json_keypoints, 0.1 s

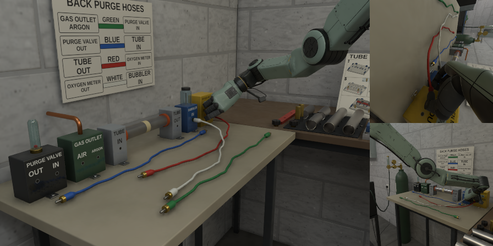R 779 -160 904, 79 3 -61, -17 97 -17, 2, tips 23 41 128, 25 71 130, 8 54 76, -13 52 67. Base. Camera -20 832 1207, 66 -71 -25, -73 -68 -1
{"arm": {"points": [684.2, -163.3, 977.7, 780.8, -170.2, 906.0, 777.0, -149.0, 902.2], "thumb": [22.6, 41.2, 128.1], "index": [24.8, 70.7, 129.6], "middle": [8.3, 53.7, 75.6], "ring": [-13.5, 51.8, 67.1]}, "base": [0.0, 0.0, 0.000]}

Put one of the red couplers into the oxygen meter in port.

{"arm": {"points": [686.4, -162.8, 977.6, 782.8, -168.8, 905.7, 779.3, -149.4, 902.2], "thumb": [22.6, 44.1, 127.1], "index": [24.8, 67.7, 128.6], "middle": [8.3, 53.2, 76.0], "ring": [-13.4, 51.2, 67.5]}, "base": [0.1, 0.0, 0.000]}
